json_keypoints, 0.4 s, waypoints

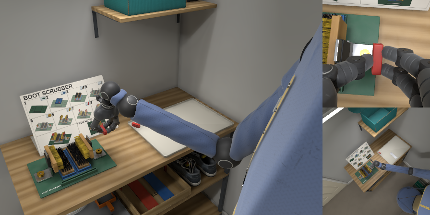R 883 -188 154, 39 -13 -91, -34 -94 -1, 8, tips 0 -14 176, 15 17 177, -15 16 178. Base. Camera 83 538 901, 48 -71 -52, -83 -56 1
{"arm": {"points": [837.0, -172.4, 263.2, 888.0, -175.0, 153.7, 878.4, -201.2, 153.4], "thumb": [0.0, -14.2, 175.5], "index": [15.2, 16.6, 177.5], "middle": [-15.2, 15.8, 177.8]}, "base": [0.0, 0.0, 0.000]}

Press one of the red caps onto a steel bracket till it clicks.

{"arm": {"points": [897.9, -118.7, 282.2, 922.4, -123.0, 164.4, 914.8, -141.5, 165.2], "thumb": [0.0, 17.2, 157.8], "index": [15.2, -9.3, 165.5], "middle": [-15.2, -11.1, 164.8]}, "base": [0.0, -0.1, 0.000]}
